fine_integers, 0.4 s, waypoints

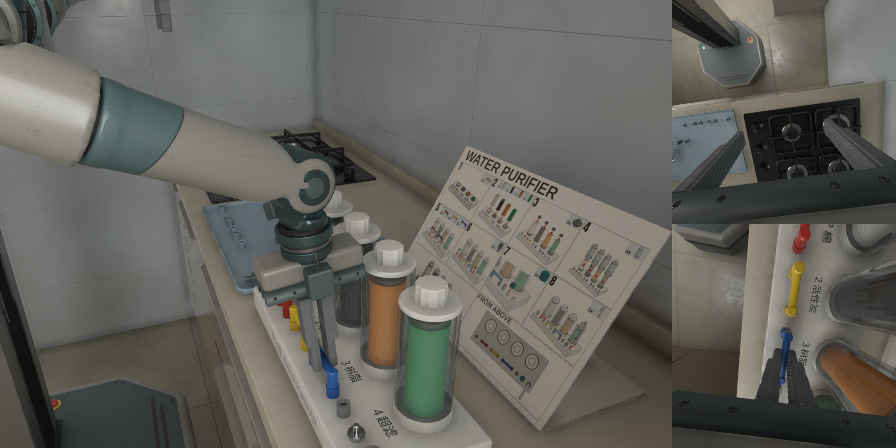R 436 -639 80, 10 -1 -100, 100 -1 10, 10. L 382 413 452, 0 0 -100, 0 100 0, 128. Base. Camera 239 -1180 532, 34 85 -40, 93 -38 -1
43576,-63877,7984,21747,21605,1007,1031,38201,41258,45233,20,-31392,-29,12800,0,0,0

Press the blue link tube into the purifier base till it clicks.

43664,-63739,8238,21759,21620,1005,2430,38117,41301,45236,24,-31412,-12,12800,-5,-1,-1
